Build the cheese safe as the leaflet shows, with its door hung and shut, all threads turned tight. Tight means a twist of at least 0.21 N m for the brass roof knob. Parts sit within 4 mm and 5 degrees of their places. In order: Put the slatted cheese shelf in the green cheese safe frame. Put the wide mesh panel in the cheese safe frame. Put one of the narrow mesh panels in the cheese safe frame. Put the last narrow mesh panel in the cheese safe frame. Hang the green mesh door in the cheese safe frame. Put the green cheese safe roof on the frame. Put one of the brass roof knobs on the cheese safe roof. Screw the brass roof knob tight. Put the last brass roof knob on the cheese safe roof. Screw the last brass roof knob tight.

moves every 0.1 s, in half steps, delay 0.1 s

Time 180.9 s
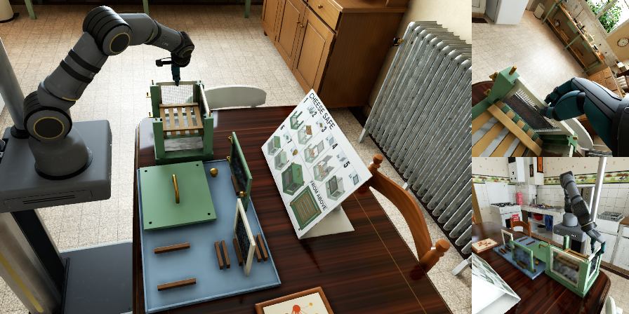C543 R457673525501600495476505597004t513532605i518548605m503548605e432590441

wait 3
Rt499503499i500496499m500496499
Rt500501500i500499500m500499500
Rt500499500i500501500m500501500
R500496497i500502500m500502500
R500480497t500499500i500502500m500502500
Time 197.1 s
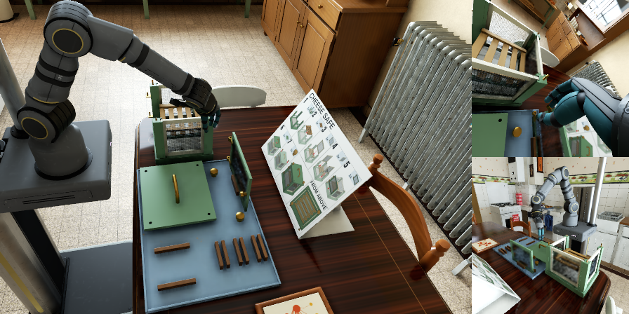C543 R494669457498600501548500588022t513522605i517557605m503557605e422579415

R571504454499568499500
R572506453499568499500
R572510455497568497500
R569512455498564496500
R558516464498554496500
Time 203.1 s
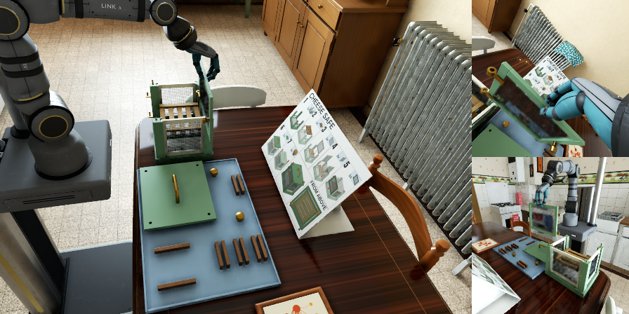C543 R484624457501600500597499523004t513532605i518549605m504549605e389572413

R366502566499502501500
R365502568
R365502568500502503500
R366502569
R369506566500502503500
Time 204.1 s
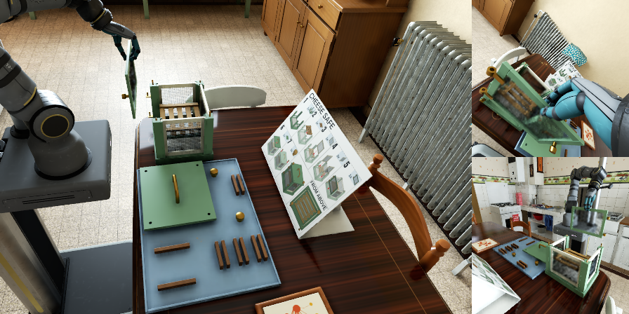C543 R426632486501600499598499519004t513532605i518549605m504549605e372576406

R503648506
R516632504499500501500
R530610506
R543572507
R546538510
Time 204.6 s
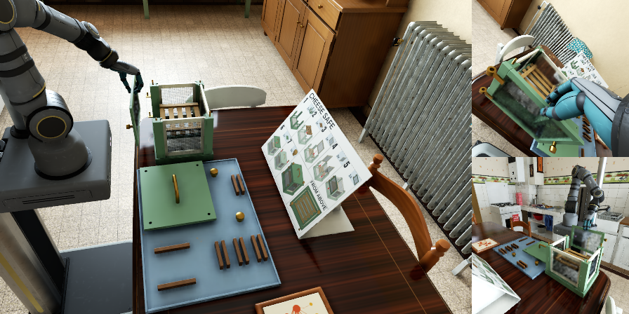C543 R427663488501600498598500518004t513532605i518549605m504549605e382572419

R537514507501500501500
R524504504
hold
hold
hold
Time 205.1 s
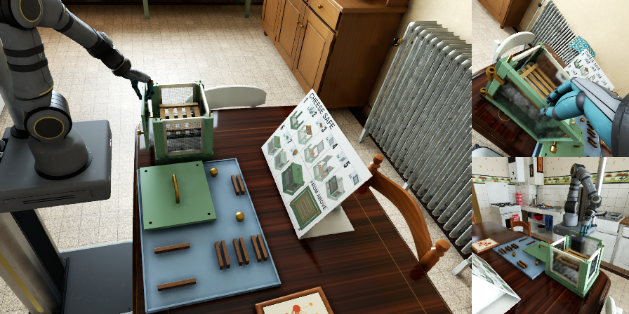C543 R434668490500600498598501518004t513532605i518549605m504549605e391572424

R510502498
R517504499500498503500
R520508499
R516508501500498503500
R510510501
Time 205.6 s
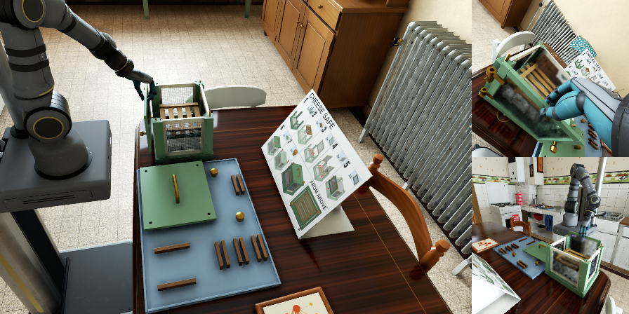C543 R436669490499600498598502519004t513532605i518549605m504549605e393572425

R506512500
R503514500
R501512499
hold
hold
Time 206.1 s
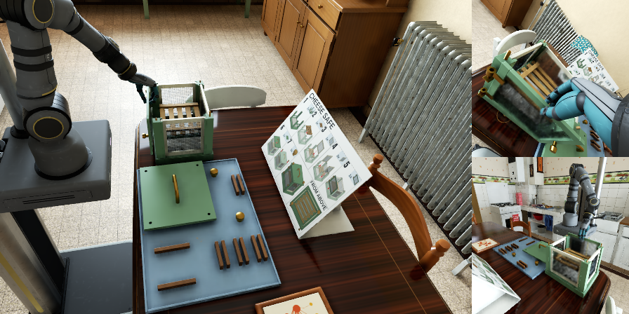C543 R437672491498600498598502519004t513532605i518549605m504549605e397572427

hold
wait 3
R504498498
hold
hold
hold
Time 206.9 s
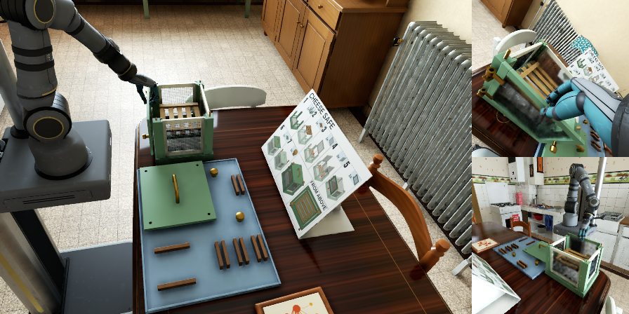C543 R437672491498600498598502519004t513532605i518549605m504549605e397572427

R500506500497498500500
R501512501496498499500
R501516501
R504516501500496500500
R507512498501494501500
R510506498503492500500
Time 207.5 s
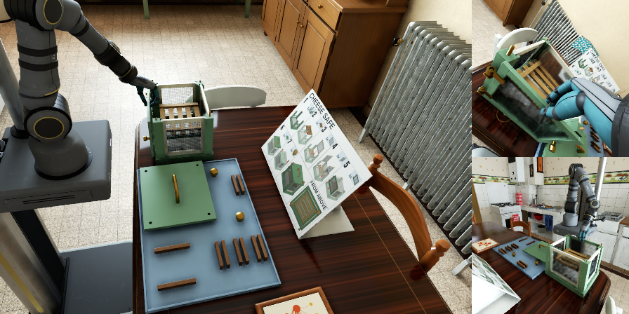C543 R437675491499600496598502521004t512532605i518549605m504549605e400573429

R507502498
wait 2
R501500499t499502499i500496499m500497499
Rt500501500i500499500m500499500
Rt501500500i500501500m500501500
Rt500500499i500502500m500502500
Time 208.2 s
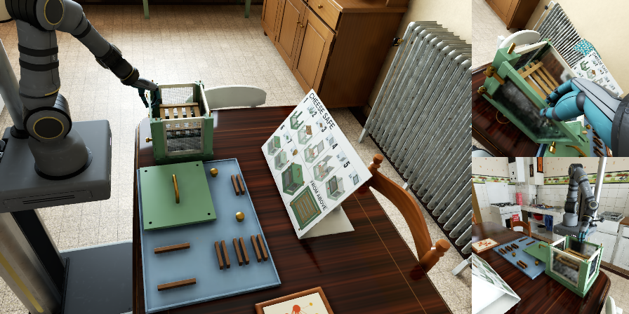C543 R438676491499600498597501524006t512531606i518549606m504549606e401573429

Rt500499500i500502500m500502500
Rt500498500i500503500m500503500
Rt500493500i500505500m500506500
Rt500489500i500509500m500510500
Rt500491499i500506500m500506500
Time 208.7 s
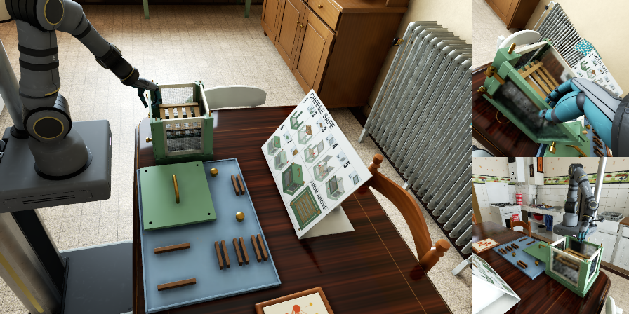C543 R438676491499600498597501524015t512526605i518554606m504555605e401573429

Rt500495499
hold
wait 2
R501498499
R501496499
R501482499
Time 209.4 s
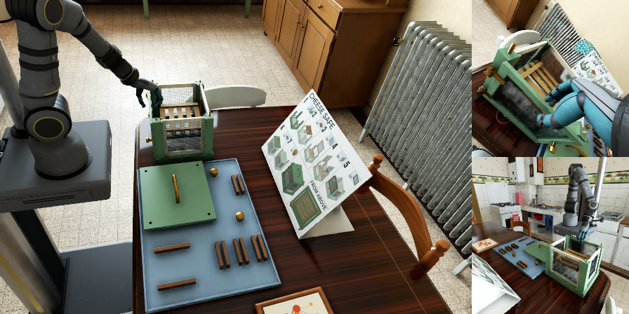C543 R438676491499600498597501524027t512520604i518559606m504559606e401573428

R503466497
R515446487500500503500
R535436472497500506500
R565444446498500511500
R587460420498500514500
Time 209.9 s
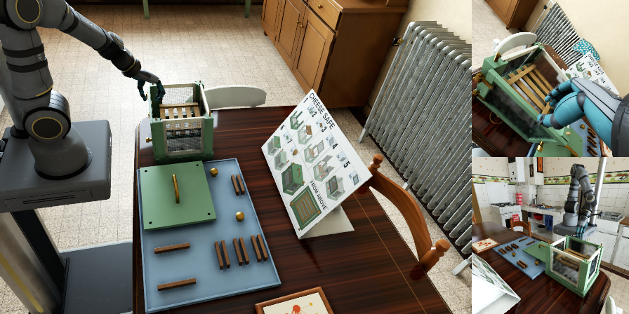C543 R441667489498600497597503524027t512520604i518559606m504559606e391572424

R595480402498500517500
R587496393498498517500
R573508390496498516500
R559514391496498516500
R546520392496500516500
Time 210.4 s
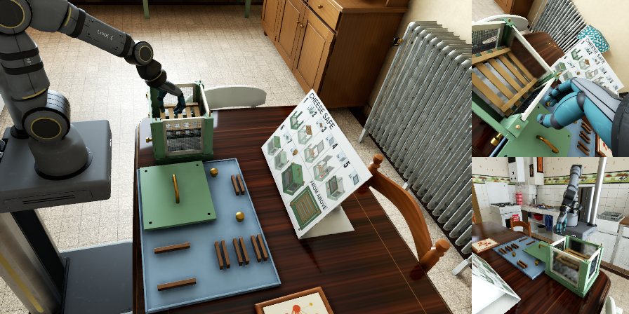C543 R461663465484599495596517524027t512520604i518559606m504559606e389572420

R538526396495500514500
R528536400496500513500
R520542406496498513500
R512550415498498511500
R506556426497498509500
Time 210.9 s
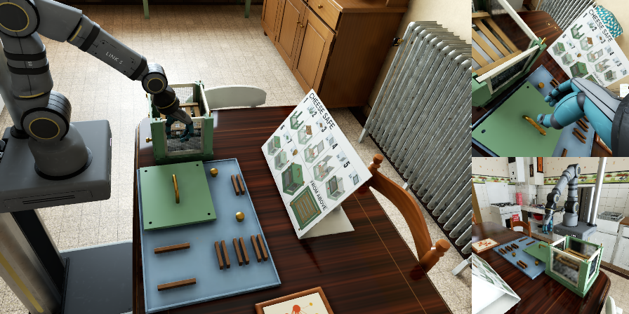C543 R468671442472596493593529524027t512520604i518559606m504559606e395572419

R502562436497500506500
R500564448497500506500
R499566460
R501564470499500504500
R501562479
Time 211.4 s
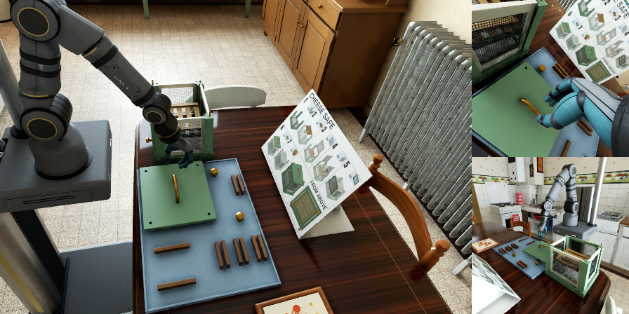C543 R468685429467594492591534524027t512520604i518559606m504559606e407573419

R501556487
R500548494
R500536497
R501522499
hold
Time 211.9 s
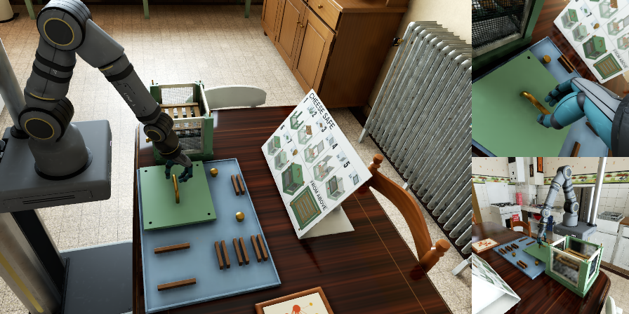C543 R468697426466594491591535523027t512520604i518559606m504559606e418577419

hold
hold
R500512500
R500524500
R501530499
R503528500
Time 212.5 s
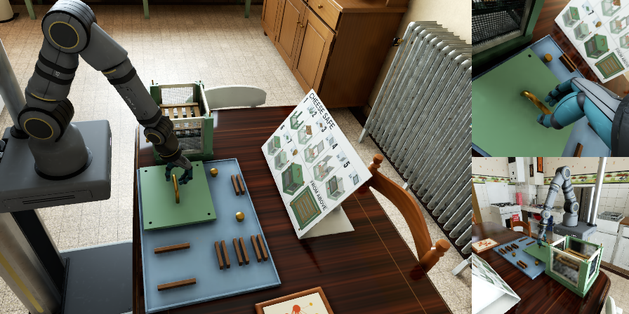C543 R468699426467594491591534523027t512520604i518559606m504559606e421579418

R500520500
R500512500
R500506500
hold
hold
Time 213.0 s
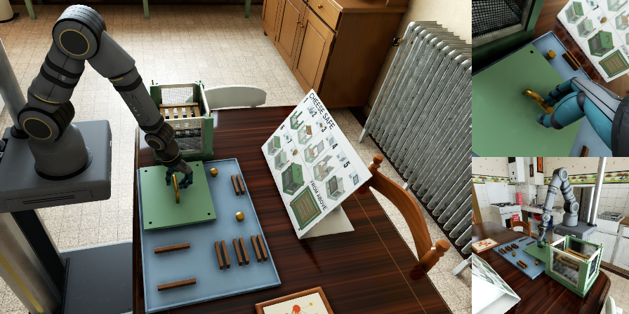C543 R468704426467594491591534523027t512520604i518559606m504559606e426581417

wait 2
Rt500503500i500496500m500497500
Rt500505500i500494500m500494500
R501498499i500494500
Rt500504500i500494500m500494500
Rt500504500i500494500m500494500
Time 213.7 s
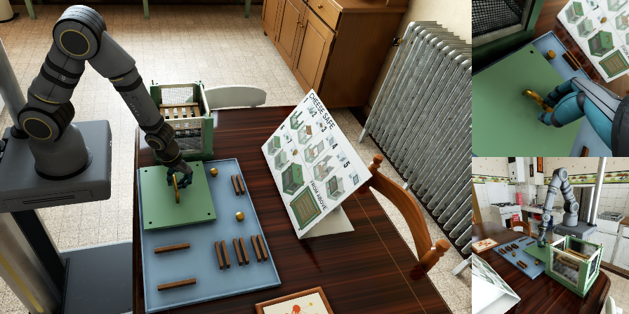C543 R468704426467594491591534523017t512524604i518553606m504554606e426581417

Rt500504500i500496499m500494499
Rt500504500i500499499m500500499
Rt500502500
Rt501505499i500494499m500497499
Rt501511496i499489497m500494498
Rt502516493i499486495m500492497
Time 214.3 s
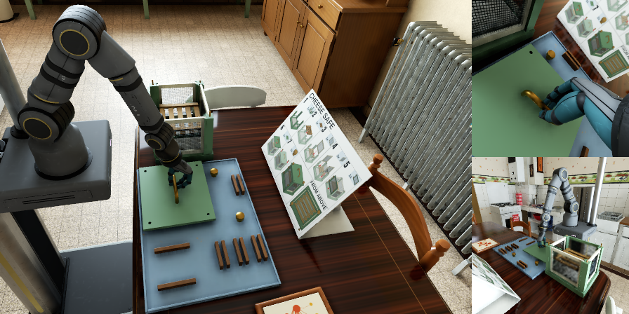C543 R468704426467594491591534523010t513528605i518550605m504551605e426581417

Rt502516494
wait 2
R500496500m500494498
R500482500
R500460500
R501426499
R501394499
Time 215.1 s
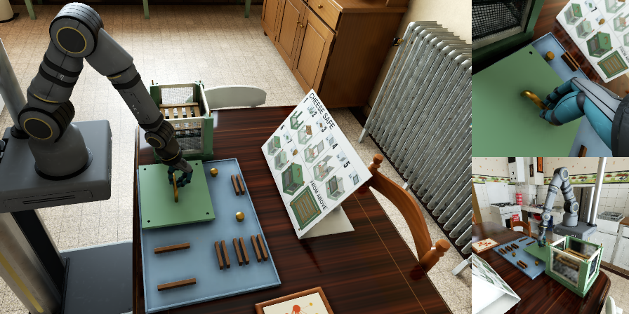C543 R468701426467594491591534523007t513529604i518548605m503548605e423579418

R500372500
R500360500
R502356507
R501356517
R500368544
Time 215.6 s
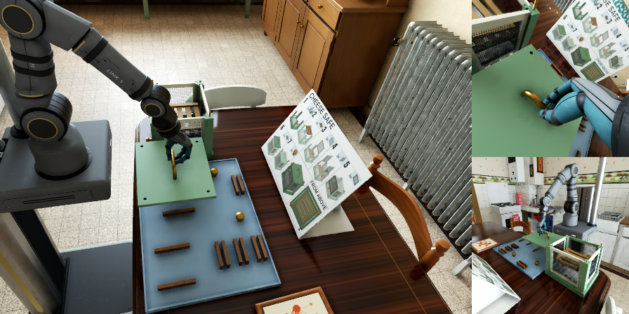C543 R468673427467594492591534524007t513529604i518548605m503548605e399572418

R498384572
R496414603
R494444623500502500500
R494472635
R493490636
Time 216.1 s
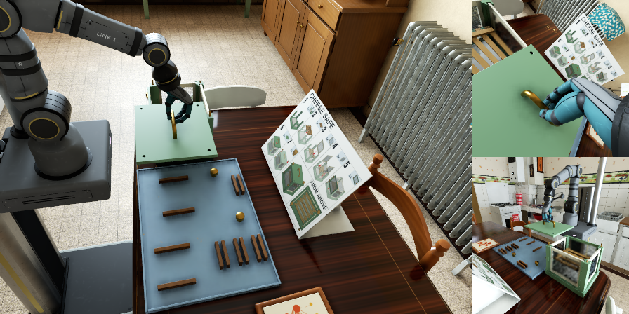C543 R467650445467594491591534523007t513529604i518548605m503548605e388572417

R494498632501502501500
R494502626
R495502619
R495504613t501516494m501493497
R495506605
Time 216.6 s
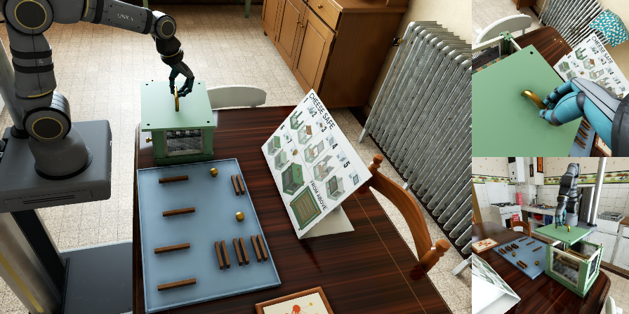C543 R465649475466594491591535522007t513529604i518548605m503548605e400572423

R494510594
R497512577
R499514557501502499500
R500512535
R499510516
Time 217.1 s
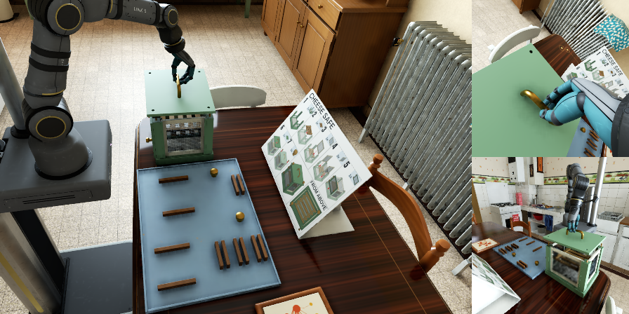C543 R464652496467594492591534521007t513529604i518548605m504548605e410576432

R500504503
hold
R501498499
hold
hold
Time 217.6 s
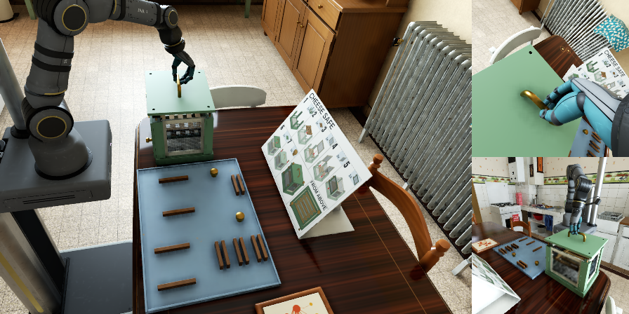C543 R463654499467594492592534521007t513529604i518548605m504548605e411576433

R504502498
R507508498499498499500
R507512498
R504512498
R504510498
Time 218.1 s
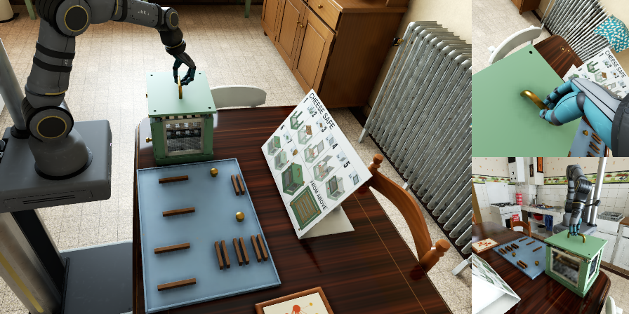C543 R464655499467594491592534522007t513529604i518548605m504548605e412577434

R501510499
R501508499
R501506499
hold
hold
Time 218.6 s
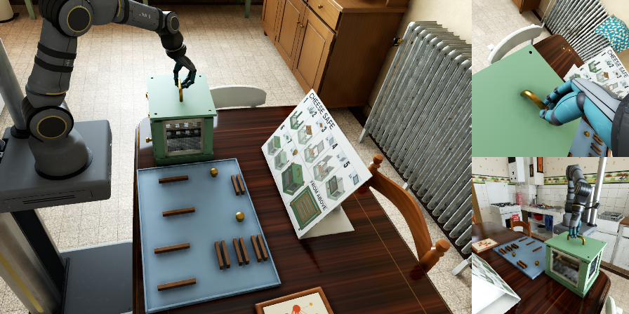C543 R464658499468594491592533522007t513529604i518548605m504548605e413577435

R500498497
hold
Ri499489496m500492496
R501498499
R501502499
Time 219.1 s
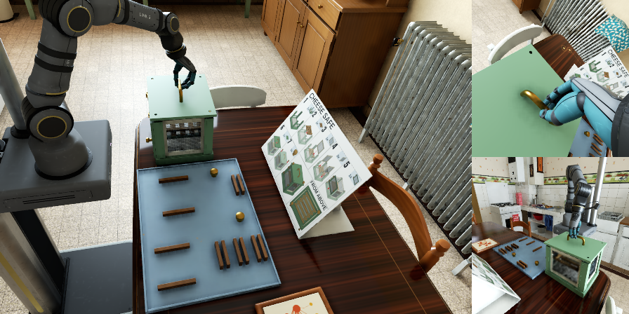C543 R464658499468594491592533522007t513529604i518548605m504548605e413577435

R501508499499500499500
R500512497
R500514497
R500510497
R501506499
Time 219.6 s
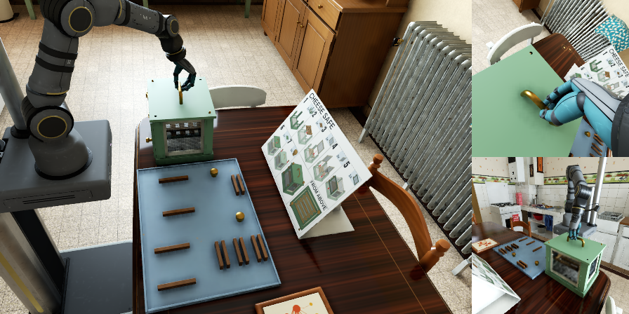C543 R464661499468594491592533521007t513529604i518548606m504548605e414578435

hold
R501500499
hold
hold
R501498499
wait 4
R501498499
hold
hold
R501500499t501512496i500493497m500495497
Rt500503499i500498499m500498499
R501502499t500499500i500501500m500501500
Rt500499500i500501500m500502500
Rt500499500i500502500m500502500
Rt500498500i500503500m500503500
Rt500494500i500508500m500507500
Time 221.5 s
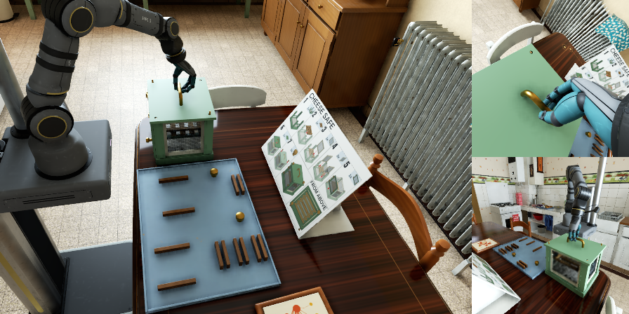C543 R464662499468594491592533522012t512525604i518550605m504550605e414578436

Rt500488500i500513500m500512500
Rt500488500i500514500m500514500
Rt500492500
hold
hold
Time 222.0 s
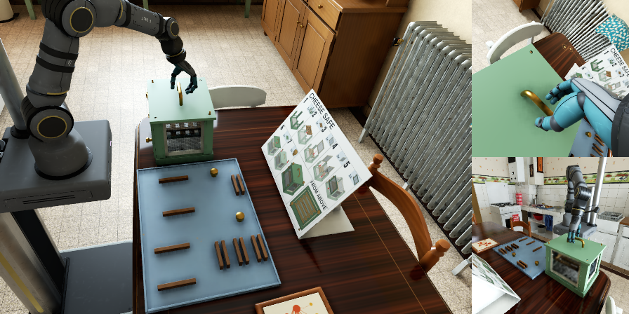C543 R464662499468594491592533522039t512513604i518565605m504565605e414578436

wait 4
R501494499
R501480499
R501464493501498499500
R501452473503488497500
R504450449504472496500
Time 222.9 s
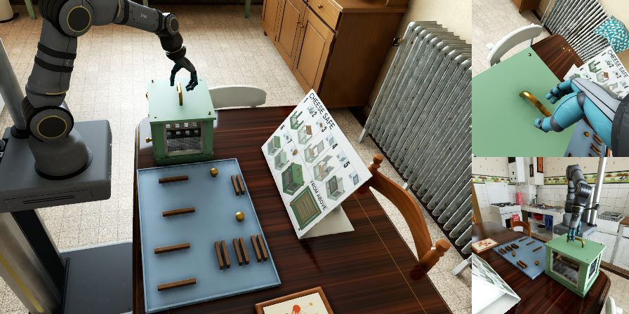C543 R464658498469595491592532523042t512512604i518566605m504566605e413577435

R509464423508454494500
R515484405513442493500
R525502397514436491500
R534512400515434490500
R545520408515432490500
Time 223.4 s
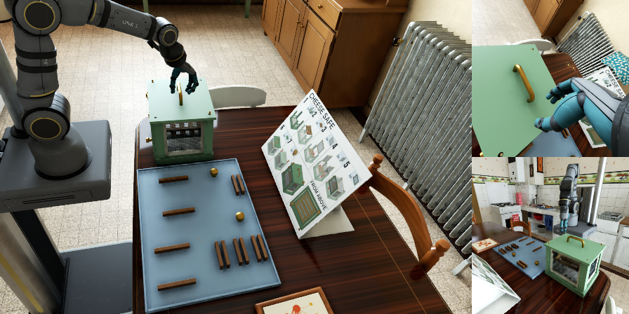C543 R468653479479597489577524560042t512512604i518566605m504566605e402573424

R554530416515434490500
R561542423515436490500
R563552433514438488500
R563560444512444490500
R559568454511452491500
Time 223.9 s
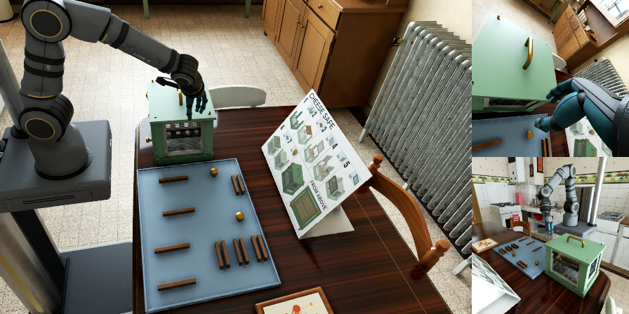C543 R481662461492599493538510592042t512512604i518566605m504566605e410574421

R553572464510460493500
R544574473507468493500
R538574480505474494500
R532574483504480496500
R526572486503484497500
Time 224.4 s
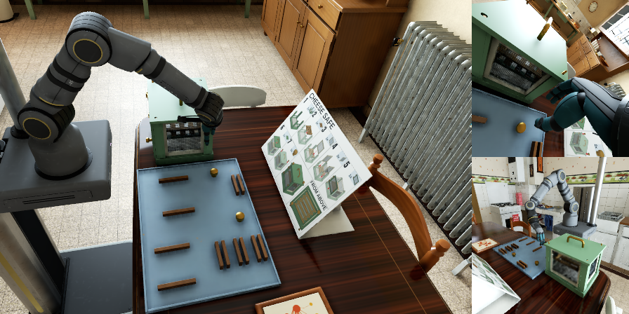C543 R493679454498600498511502599042t512512604i518566605m504566605e430584417

R521570489503488497500
R517568494503490497500
R513566495501492499500
R510564495501494499500
R507560496
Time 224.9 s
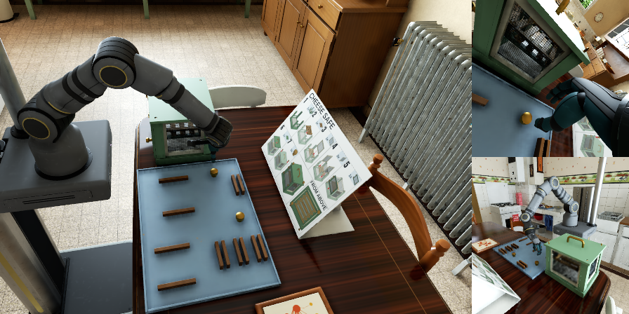C543 R497696453499600500502500600042t512512604i518566605m504566605e442595414

R504552498
R503542500499498499500
R501536499
R501530499
R501518499
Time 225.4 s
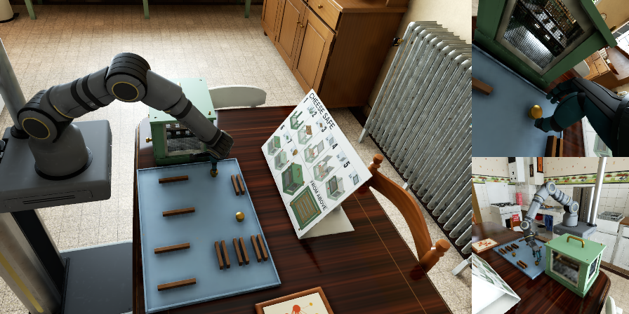C543 R498707452500600500500500600042t512512604i518566605m504566605e448603413

hold
hold
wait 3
R497500500
hold
hold
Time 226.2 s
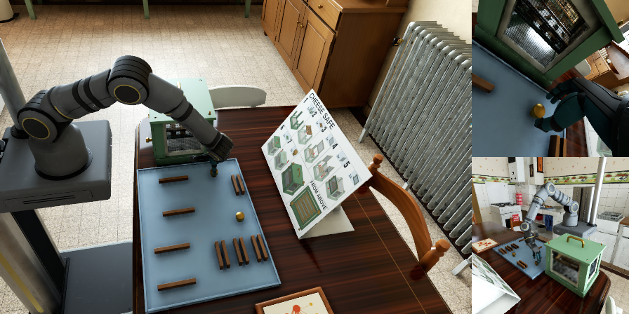C543 R498708452500600500500500600042t512512604i518566605m504566605e449604413

hold
R500510500
R500520500
R500526500
R500522500
R500516500
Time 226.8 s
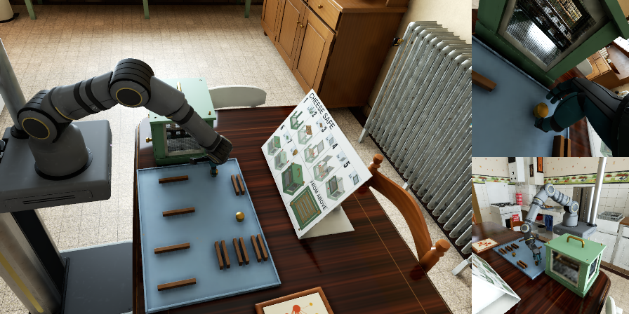C543 R498711452500600500500500600042t512512604i518566605m504566605e450606413

R500510500
R500504500501500499500
hold
hold
hold
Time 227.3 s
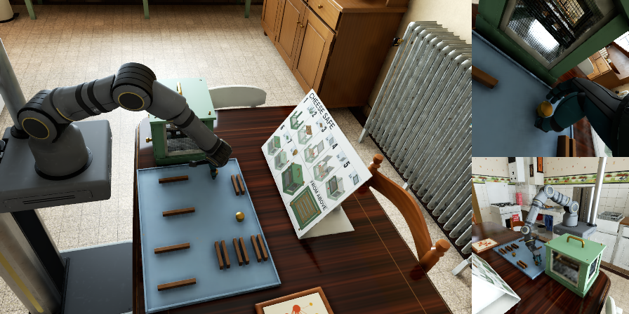C543 R497714452500600500500500600042t512512604i518566605m504566605e451608412

Rt501507500i500494500m500495500
Rt501513500i500489500m500489500
Rt500513500i500488500m500488500
Rt500502500i500498500m500499500
Rt500504499i499498499m500502500
Rt501509497i499495498m500501499
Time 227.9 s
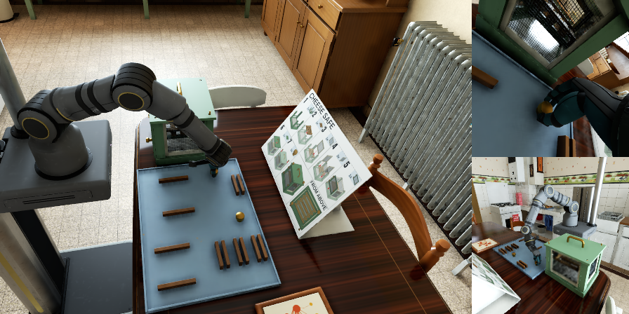C543 R497714453501600500500500600024t513521605i518557606m504557605e451608412

Rm500499499
Ri500493498m500497499
Rt500505499i500493499
Rt500506499
R499496499m500498500
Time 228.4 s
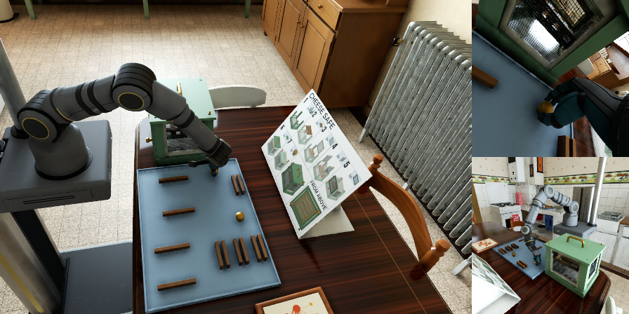C543 R497714453501600500500500600022t513523604i518557605m504558605e451608412

Rt501508498
R501488499
R501472499
R500444500
R500412500
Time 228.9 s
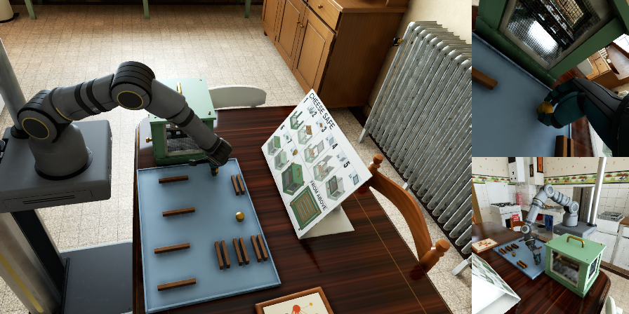C543 R498712452501600500500500600022t512523604i518557606m504557605e450607412

R500386500t501509498i500492498m500497499e455432516
R500372500t501511498
R499366504500494503500t502512497i499491497
R497364509500484503500m500497499
R494372521500466503500
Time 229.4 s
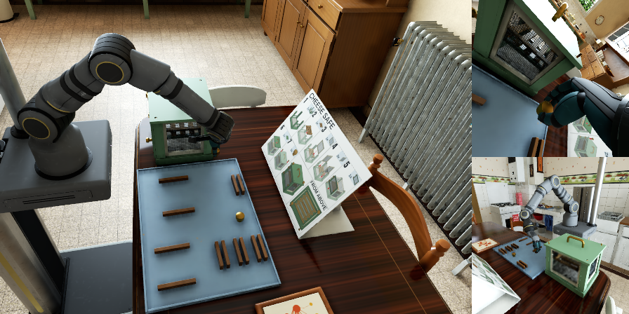C543 R497686453501600500499500600021t513523604i518557605m504557605e440592414

R491388536500440500500
R487412548500420500500
R488440554499410501500
R488464557499408501500
R488480557499408501500
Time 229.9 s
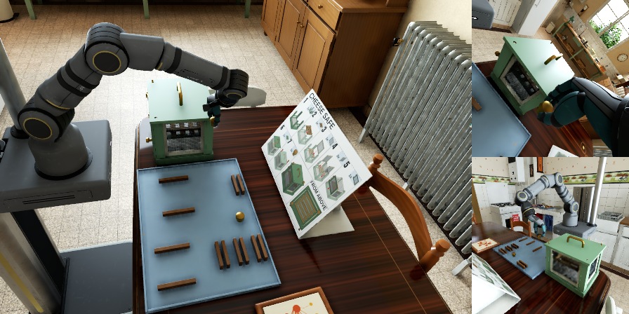C543 R495662461500600500453500588021t513523604i517557605m503557605e439591419

R486490556501412501500
R487496551500418503500
R490500543499428501500
R491504536500442500500
R492506523500458500500
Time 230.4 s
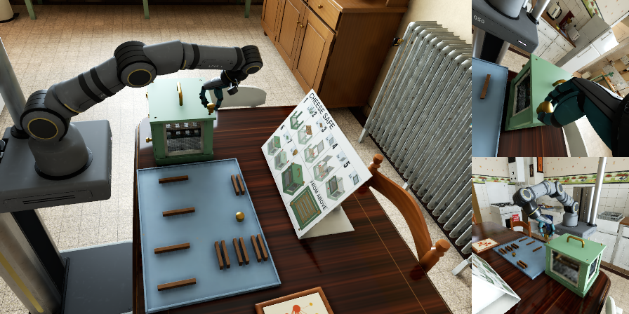C543 R492660474499600500407499538021t513523604i517557605m503557605e448606432

R495506514500474500500
R499504507500486500500
Rt500511497i500491498
hold
R499498499
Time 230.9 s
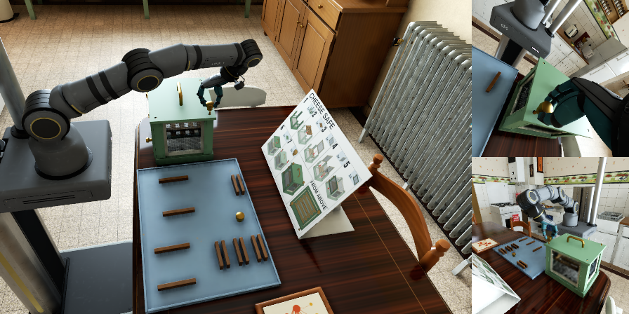C543 R491661477499600500402499517021t513523604i517557605m503557605e449613439

hold
hold
hold
R500500497t502513496i499490497m500496499
R501502496501500499500t502514496
R500506494
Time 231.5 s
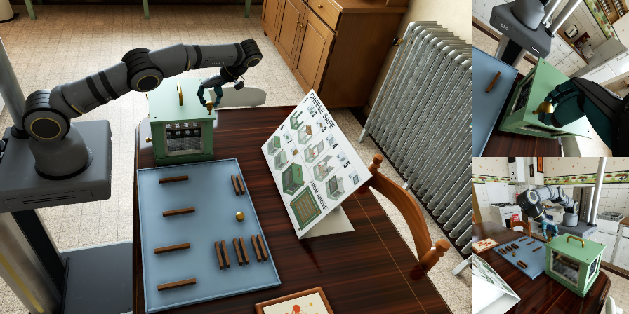C543 R491661477499600500401499517021t512523604i518557605m503557605e449612439

R501508496
R500508497
R501508499
R500508497
R500508497
